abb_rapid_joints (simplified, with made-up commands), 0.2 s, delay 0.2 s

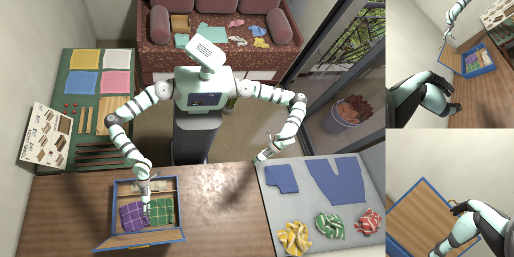R joints 56 71 -53 97 61 -57 67, 594 -329 461, 31 0 -95, 95 -1 31, 81, tips 12 -10 103, 18 89 104, 3 89 105. L joints 55 86 -43 113 127 -65 0, 428 253 511, 5 -7 -100, -56 82 -9, 25, tips 12 -20 105, 18 -58 105, 3 -58 105. Torso joints 450. Base. Camera 749 -227 1580, -44 13 -89, 10 99 9
T_ROB_R: MoveAbsJ [56.1,71.4,-52.6,96.9,61.3,-57.4,67.2], v10, fine, tool0;
T_ROB_R: g_MoveTo 80.6;
T_ROB_R: Set_thumb [12.4,-10.2,103.3];
T_ROB_R: Set_index [17.7,89.3,104.0];
T_ROB_R: Set_middle [3.1,89.3,105.2];
T_ROB_L: MoveAbsJ [54.6,86.2,-43.1,113.3,126.8,-64.8,-0.2], v10, fine, tool0;
T_ROB_L: g_MoveTo 25.0;
T_ROB_L: Set_thumb [12.3,-20.4,104.6];
T_ROB_L: Set_index [17.6,-57.9,105.2];
T_ROB_L: Set_middle [3.5,-58.2,105.1];
Set_torso [450.1];
Set_base [0.0,0.0,0.0];

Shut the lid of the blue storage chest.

T_ROB_R: MoveAbsJ [56.1,71.6,-52.5,97.4,61.2,-57.8,67.7], v300, fine, tool0;
T_ROB_R: Set_thumb [12.4,-10.4,103.5];
T_ROB_R: Set_index [18.3,89.5,104.5];
T_ROB_R: Set_middle [3.0,89.6,105.2];
T_ROB_L: MoveAbsJ [54.2,86.6,-42.9,113.5,127.1,-64.5,-0.6], v300, fine, tool0;
T_ROB_L: g_MoveTo 25.3;
T_ROB_L: Set_thumb [12.6,-20.0,104.4];
T_ROB_L: Set_index [17.5,-58.5,105.4];
T_ROB_L: Set_middle [3.4,-58.5,105.6];
Set_base [38.2,-27.2,-0.1];
